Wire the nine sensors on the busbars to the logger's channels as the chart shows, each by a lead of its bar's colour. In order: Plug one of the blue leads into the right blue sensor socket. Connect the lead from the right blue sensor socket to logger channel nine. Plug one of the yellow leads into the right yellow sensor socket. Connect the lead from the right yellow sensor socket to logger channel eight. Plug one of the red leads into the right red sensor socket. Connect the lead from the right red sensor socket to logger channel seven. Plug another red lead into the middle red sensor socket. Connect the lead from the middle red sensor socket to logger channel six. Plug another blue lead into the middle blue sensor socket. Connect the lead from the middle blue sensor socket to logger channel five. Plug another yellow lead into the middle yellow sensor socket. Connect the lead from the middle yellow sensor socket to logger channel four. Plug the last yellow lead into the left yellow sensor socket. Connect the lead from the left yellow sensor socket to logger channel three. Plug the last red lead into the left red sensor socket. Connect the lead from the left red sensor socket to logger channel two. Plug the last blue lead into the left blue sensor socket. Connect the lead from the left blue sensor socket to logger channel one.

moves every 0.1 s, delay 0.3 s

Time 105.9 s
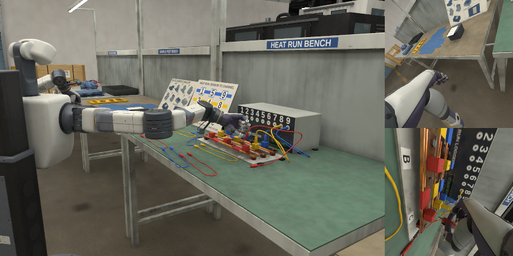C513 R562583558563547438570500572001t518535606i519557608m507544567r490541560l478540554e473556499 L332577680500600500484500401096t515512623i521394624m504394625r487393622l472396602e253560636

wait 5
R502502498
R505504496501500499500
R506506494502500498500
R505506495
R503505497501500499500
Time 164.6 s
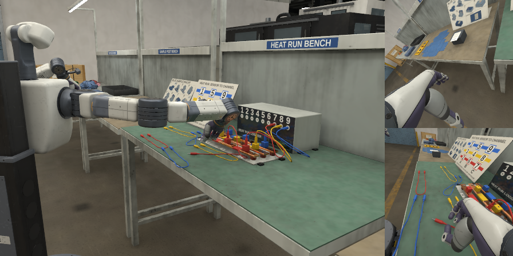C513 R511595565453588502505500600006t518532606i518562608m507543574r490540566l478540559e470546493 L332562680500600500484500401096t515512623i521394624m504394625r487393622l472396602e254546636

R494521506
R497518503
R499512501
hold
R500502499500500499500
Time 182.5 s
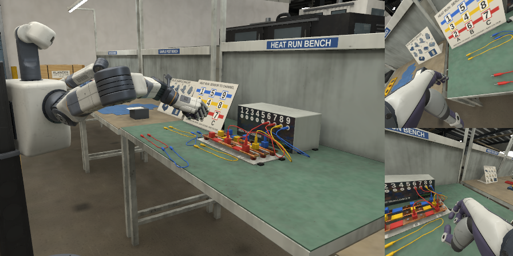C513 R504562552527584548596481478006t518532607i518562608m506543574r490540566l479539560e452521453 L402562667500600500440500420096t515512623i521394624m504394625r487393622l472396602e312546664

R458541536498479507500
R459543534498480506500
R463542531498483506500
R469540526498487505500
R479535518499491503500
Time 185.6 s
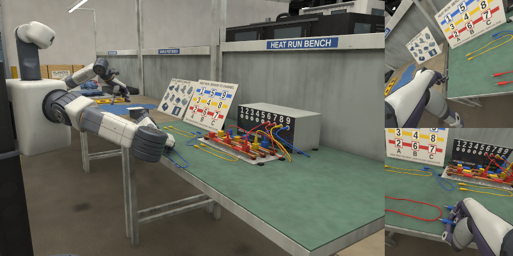C513 R469609586484588544593500536001t518535605i519557607m506544572r490540564l479539557e469566474 L402562667500600500440500420096t515512623i521394624m504394625r487393622l472396602e312546664

Ri500495498m500500497r500500497l500500498
R500498500t500505498m500500497r500500497l500500498
R504482500498499499500
R509462502496498497500t501504498i501496498m500500497r500501498l500501498
R520447504491496492500t501503499i501497499
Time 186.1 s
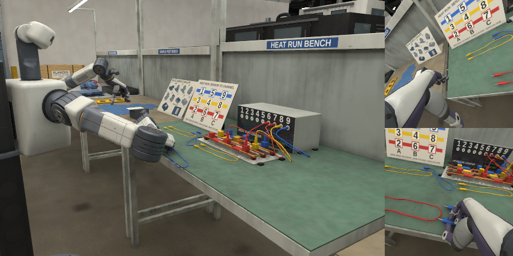C513 R469609586483588544593500536000t518535606i519557607m506544567r490540560l479540554e469566474 L402562667500600500440500420096t515512623i521394624m504394625r487393622l472396602e312546664

R530443506486494488500m500501498r500501499l500501499
R539442507482492485500t500502499i500498499m500501500r499502500
R543447508480491484500t500503499i500497499m500501501l500500501
R549455509479491482500i500496498
R555464510478490481500t500504498m500500499r500501499l501500500
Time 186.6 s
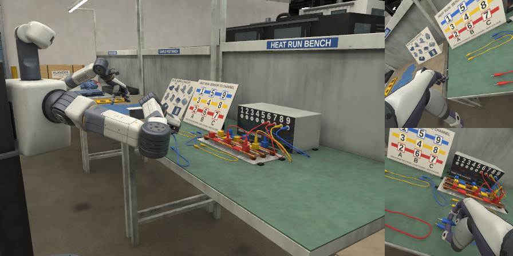C513 R479587588493595529590494542001t518535606i519557608m506544564r490541558l478541552e473565481 L402562667500600500440500420096t515512623i521394624m504394625r487393622l472396602e312546664

R561477511477490480500t500505498i501495497l500500499
R566487512476489479500r500501498
R568496512476489478500t501506498l500501499
R568500512476489478500i501495498e503488525
R567504512477489478500
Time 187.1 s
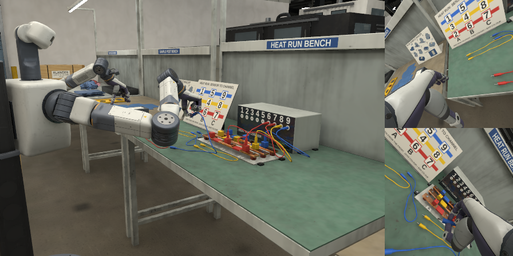C513 R511567592526596489576487564001t518535606i519557608m506545564r490543557l478541552e479560507 L402562667500600500440500420096t515512623i521394624m504394625r487393622l472396602e312546664

R567507512478490479500
R567515511479490480500
R566521511481490481500
R558527510484491484500
R549530508486493487500
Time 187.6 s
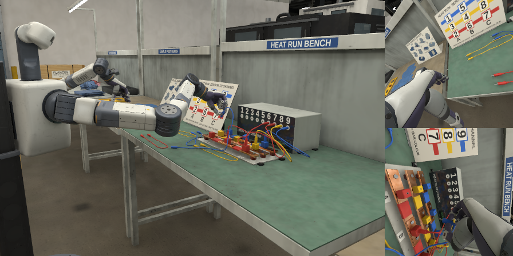C513 R547568597561570462559493581000t518536606i519557608m506545563r490543556l478542551e480557520 L402562667500600500440500420096t515512623i521394624m504394625r487393622l472396602e312546664

R534531505491495491500
R519529503495496494500
R508520501
R503509500t500504498m500501499
Rt500502499i500497498m500501500l500499500
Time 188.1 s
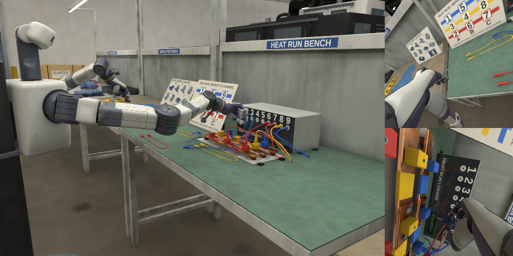C513 R568579601575549456550500587000t518536606i519557608m506545563r490543556l478542551e478559530 L402562667500600500440500420096t515512623i521394624m504394625r487393622l472396602e312546664

Rm500500502r500499502l501499501
Rt500502499m500499503l501499502
R500501500m500499503r500499503l501499503
Rm500499502
hold
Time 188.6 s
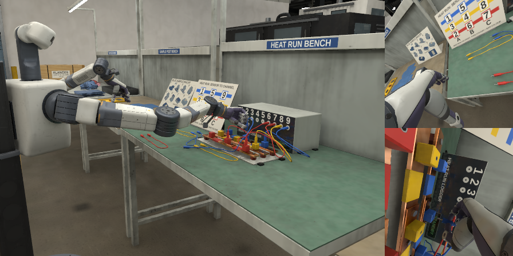C513 R570583601577547457549500587001t518535606i518557608m506545565r490542558l479541552e477561531 L402562667500600500440500420096t515512623i521394624m504394625r487393622l472396602e312546664

hold
hold
R500504499501500499500t501503498i501496498
R500507498502500498500t501504498r500500499l500500499
R500507499m500501499
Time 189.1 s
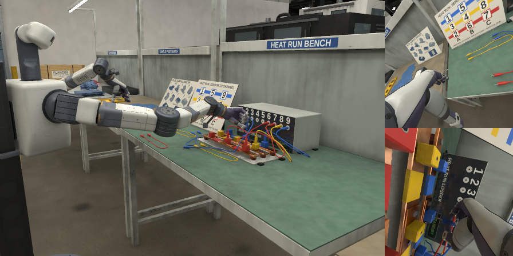C513 R570583601577547457549500587000t518535606i518557608m506544567r490542560l479540554e477561531 L402562667500600500440500420096t515512623i521394624m504394625r487393622l472396602e312546664

R501504500r500500498
R500504500
R499504500
R499503501m500500499l500501499
R498502501
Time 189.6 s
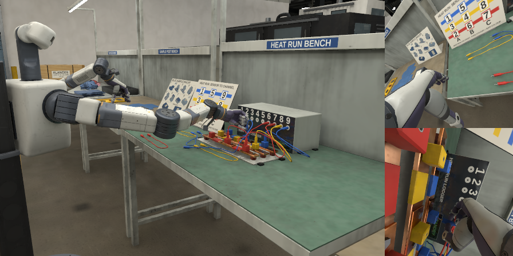C513 R570586601578547458549498587001t519535606i519557608m506545566r490542558l478540553e477563530 L402562667500600500440500420096t515512623i521394624m504394625r487393622l472396602e312546664

hold
hold
hold
R501503500t500506498i501493497
R501506499t501510495i502490494
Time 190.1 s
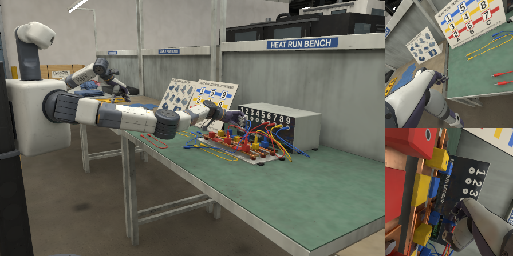C513 R569587601578547458549497587000t518535606i519557608m506545565r490542558l478541552e477563530 L402562667500600500440500420096t515512623i521394624m504394625r487393622l472396602e312546664

R501508499t501513494i502488493m500500499r500501499
R501509499t503515492i503486491l500500499
R501510499t503517490i502483488m500500499
R500509498500498500500t504519489i501480486r500500499
R500509499500496500500t505521487i505479485m500501499
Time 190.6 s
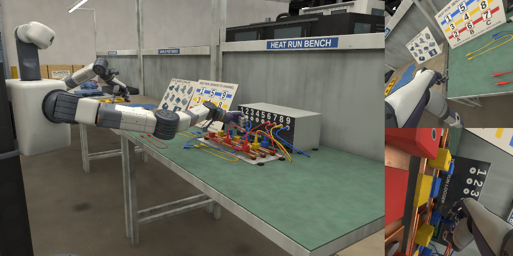C513 R569588601578547458549497587000t517536606i521557608m506545564r490543557l478541552e477564530 L402562667500600500440500420096t515512623i521394624m504394625r487393622l472396602e312546664

R501510499500495501500t505523485i505478483
R501511500499494501500i505477482
R501511500499493501500r500501499
R501512499499493501500
R501512499500493501500
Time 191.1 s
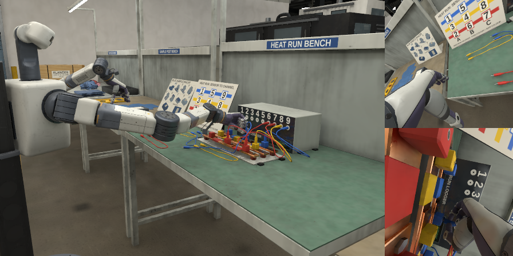C513 R569589601580547463544496590000t516537606i518557608m506545563r490543556l478541551e477565528 L401562667500600500440500420096t515512623i521394624m504394625r487393622l472396602e312546664

R501511499499494501500
R501509499499495501500
R501510500499496500500
hold
R501511500
